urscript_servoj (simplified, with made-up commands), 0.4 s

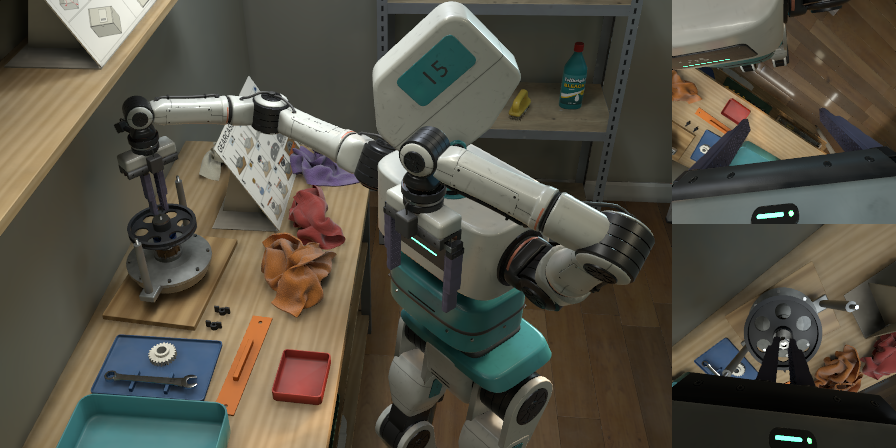R joints 116 76 -106 60 91 -101 -109, 413 -640 236, 0 0 -100, -100 -5 0, 16. L joints 155 37 -104 108 -33 101 -110, 272 139 447, 0 0 -100, 0 100 0, 128. Torso joints 395. Base. Camera 951 866 1330, -46 -65 -61, -80 60 -4
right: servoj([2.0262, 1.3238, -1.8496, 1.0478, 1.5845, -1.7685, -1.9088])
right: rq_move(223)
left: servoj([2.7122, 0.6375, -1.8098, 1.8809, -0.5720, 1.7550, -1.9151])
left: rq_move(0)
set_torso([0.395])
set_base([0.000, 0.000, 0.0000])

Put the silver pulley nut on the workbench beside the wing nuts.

right: servoj([2.0750, 1.3800, -1.7764, 1.2209, 1.5625, -1.8790, -1.2434])
right: rq_move(233)
set_base([0.000, 0.000, 0.0001])
